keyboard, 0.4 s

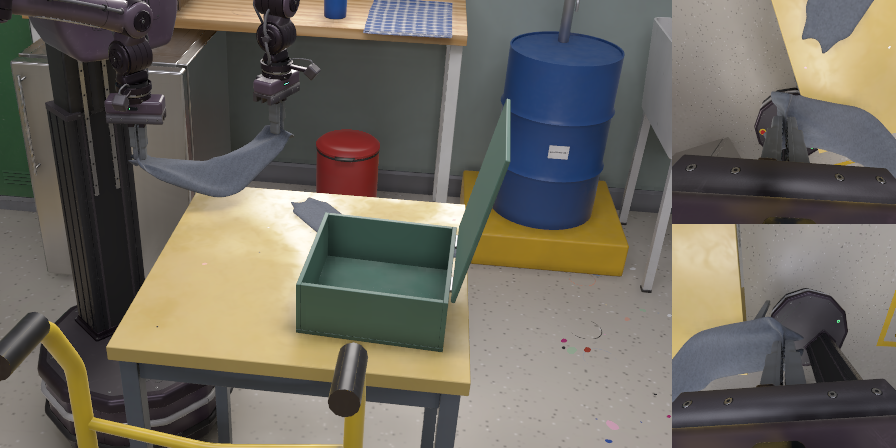R -383 725 1536, 0 100 1, -100 0 -1, 2. L -111 725 1683, 0 100 0, -52 0 -85, 4. Base. Camera 862, 1 50 87, 100 -3 0

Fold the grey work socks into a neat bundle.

R> d1 x2 L> d1 x4 B -12 84 -7.0
